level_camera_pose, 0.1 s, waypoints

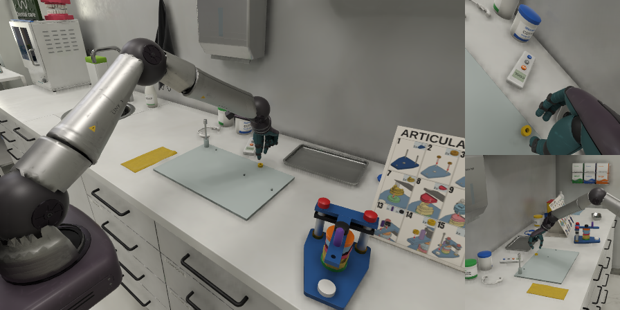R 102 480 901, 1 100 1, 39 -1 92, 32, tips 15 23 124, 24 71 126, 7 71 125, -10 40 66, -21 39 60. Base. Camera 549, 0 48 88, 100 1 0
R526620475501600501539499592032t500500500i500500500m500500500r500500500l500500500 B500500500

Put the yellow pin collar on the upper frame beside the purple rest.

R526620476501600501538498592032
